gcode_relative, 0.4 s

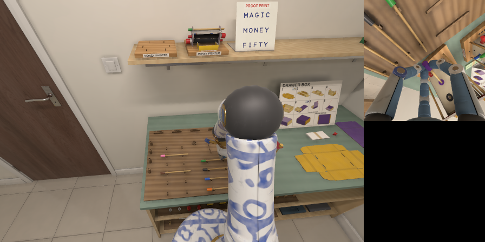R 471 -99 901, 21 -33 -92, 46 -80 39, 5, tips 0 -6 146, 17 10 146, -5 3 145. Base. Head -2 43. Camera 23 149 1563, 73 -2 -68, -3 -100 0

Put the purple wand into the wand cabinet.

G91 G1 X0.5 Y-11.0 Z-0.6 A0.0 B0.0 C0.0 S0.0
